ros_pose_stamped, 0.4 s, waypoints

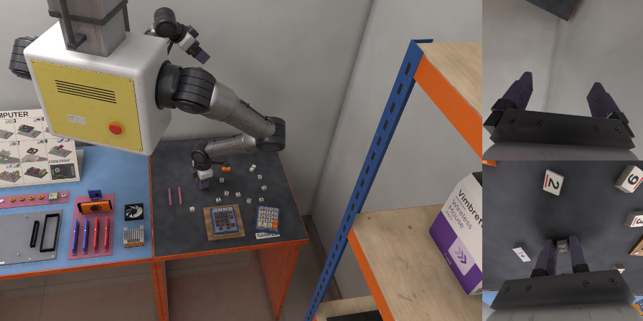R 282 -185 19, 0 0 -100, -78 -63 0, 25. L 456 -118 517, 42 -53 -74, 78 62 -1, 94. Base. Camera -838 -524 1298, 71 12 -70, 23 -97 7
right_pose: {position: {x: 0.2825, y: -0.1847, z: 0.0194}, orientation: {x: -0.902, y: 0.433, z: 0.000, w: 0.002}}
right_gripper: {position: 0.0250}
left_pose: {position: {x: 0.4559, y: -0.1177, z: 0.5169}, orientation: {x: 0.403, y: 0.840, z: -0.161, w: 0.325}}
left_gripper: {position: 0.0940}
base: {forward: 0.0000, left: 0.0000, turn_left: 0.000}

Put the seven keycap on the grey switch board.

right_pose: {position: {x: 0.2822, y: -0.1852, z: 0.0199}, orientation: {x: -0.901, y: 0.433, z: 0.000, w: 0.003}}
right_gripper: {position: 0.0120}
left_pose: {position: {x: 0.4559, y: -0.1178, z: 0.5168}, orientation: {x: 0.403, y: 0.840, z: -0.161, w: 0.325}}
base: {forward: 0.0000, left: 0.0002, turn_left: 0.000}
